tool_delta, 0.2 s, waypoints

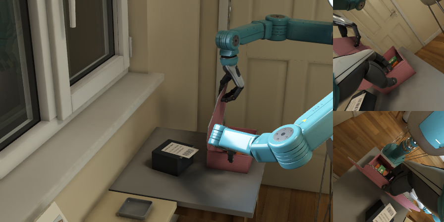R 208 658 1686, -49 86 14, 82 51 -24, 0, tips 17 37 124, 26 50 125, 4 50 124. L 229 812 1520, 10 94 34, -26 35 -90, 28, tips 15 -25 124, 21 -68 125, 4 -69 125. Base. Camera 890, 0 39 92, 100 0 0

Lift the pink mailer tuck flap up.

R500506496511500500500t501524490i493486493m501492496 L500503505499500500499t500500500i500500500m499501501 B500500500
